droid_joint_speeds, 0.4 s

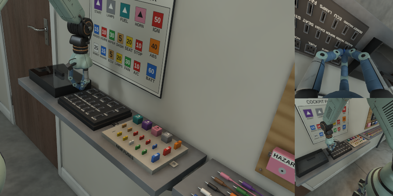R joints -2 29 103 -1 41 -72, 483 14 71, 0 -1 -100, 27 96 -1, 0, tips 0 -10 145, 5 5 144, -5 5 144. Torso joints 284. Base. Camera -297 -698 552, 80 40 -44, 49 -86 11

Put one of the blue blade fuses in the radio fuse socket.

[-0.03, 0.06, -0.02, -0.01, -0.04, 0.03, 0.83, 0.000, 0.000, 0.000, 0.000, 0.000, 0.000, 0.000, 0.000, 0.000, 0.000, 0.000, 0.000, 0.000]
